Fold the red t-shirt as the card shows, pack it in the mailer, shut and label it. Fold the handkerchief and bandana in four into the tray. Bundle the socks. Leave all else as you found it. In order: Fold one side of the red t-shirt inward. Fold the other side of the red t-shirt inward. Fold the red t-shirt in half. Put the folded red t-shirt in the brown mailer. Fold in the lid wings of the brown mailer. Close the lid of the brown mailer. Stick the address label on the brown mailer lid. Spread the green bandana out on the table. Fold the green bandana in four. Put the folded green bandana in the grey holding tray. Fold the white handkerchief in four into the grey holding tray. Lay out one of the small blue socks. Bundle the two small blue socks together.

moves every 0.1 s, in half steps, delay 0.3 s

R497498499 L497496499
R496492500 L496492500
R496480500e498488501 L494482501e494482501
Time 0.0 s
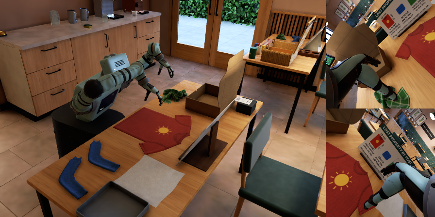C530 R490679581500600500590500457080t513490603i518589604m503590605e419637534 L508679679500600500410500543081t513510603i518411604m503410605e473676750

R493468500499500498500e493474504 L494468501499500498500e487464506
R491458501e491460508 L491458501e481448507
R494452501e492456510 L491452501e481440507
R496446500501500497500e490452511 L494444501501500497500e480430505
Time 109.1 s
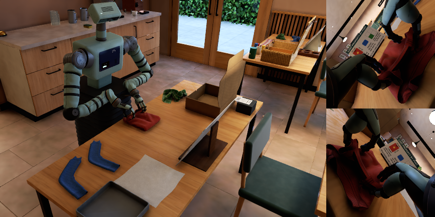C530 R451730618528594482591468474030t513518605i518561606m504561605e373694572 L469730643528594481443532576030t513482604i518439605m503439605e474699737

R487490506 L491492511
R491488502501500501500 L492490509501500501500
R494486500501500504500 L495486507504500504500
R496484498504500507500 L498484504505502506500
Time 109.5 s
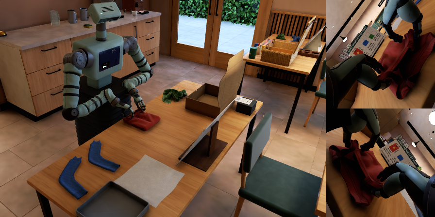C530 R449729619528594482591468474029t513518605i518560606m504561605e371695573 L467729644528594481443532576030t513482604i518440605m503439605e474698738

R497482497506500510500 L500480503506500510500
R499478499508500512500 L501476504509500513500
R499476499509500513500 L501476504509500513500
R497476497509500513500m500499500 L501478501509500513500
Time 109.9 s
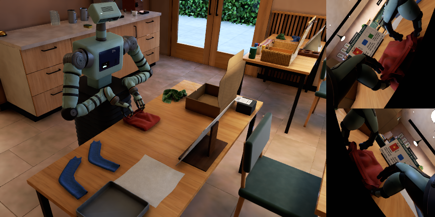C530 R448726619524596484593473473029t513519605i518560606m504561605e370695573 L467726646524596484443527577030t513482604i518440605m503439605e473699738

R499480499508500512500e509498498 L501482501509500510500
R499484499507500507500e509498498 L500484503507500507500
R497490500503500503500e504500499
R499496501
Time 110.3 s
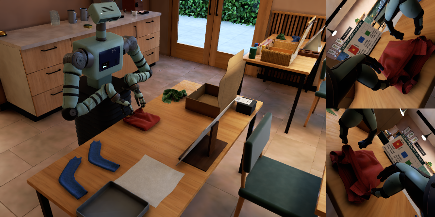C530 R447722619514599491595484472029t513519605i518560606m504560605e372695573 L467722646514599491440516579030t513482604i518440605m503439605e472700737

hold
hold
R499494490501500504500 L506494492500498503500t500503500i500497500m500497500
R500490479502500506500 L512492481501494504500
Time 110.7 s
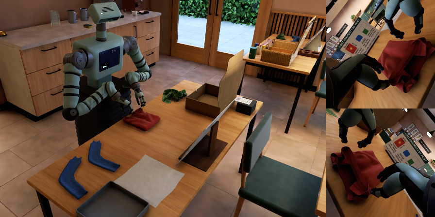C530 R447721619511599493595487472029t513519605i518560606m504560605e372695573 L467721647511599493440512579030t513482604i518440605m503439605e472700736

R501486465504500507500 L520492471502492506500e499510460
R500482455505498509500 L526492463504490507500e503508452
R500478449505498509500 L528492459505490509500
R500474446504498507500 L528492456505490509500
